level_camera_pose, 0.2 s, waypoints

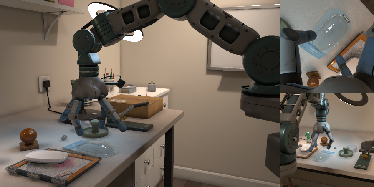R -153 242 810, 1 100 -2, -54 -1 -84, 72, tips 0 -46 157, 124 0 138, 0 45 157, -125 0 138. Camera 316, 0 16 99, 100 0 0
R462560452501600498446499416072t500500500i500500500m500500500r500500500

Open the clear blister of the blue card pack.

R461561454500600500446500416072t500501500i499500501r501500501
